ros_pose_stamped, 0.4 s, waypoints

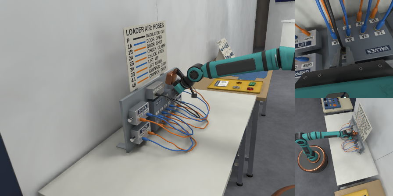R 828 181 169, 69 17 -70, -23 97 0, 13. Camera 63 1135 650, 66 -66 -36, -73 -68 -8
pose: {position: {x: 0.8279, y: 0.1810, z: 0.1695}, orientation: {x: -0.107, y: 0.916, z: 0.046, w: 0.383}}
gripper: {position: 0.0134}

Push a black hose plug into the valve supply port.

pose: {position: {x: 0.8276, y: 0.1810, z: 0.1695}, orientation: {x: -0.107, y: 0.914, z: 0.047, w: 0.388}}
gripper: {position: 0.0298}
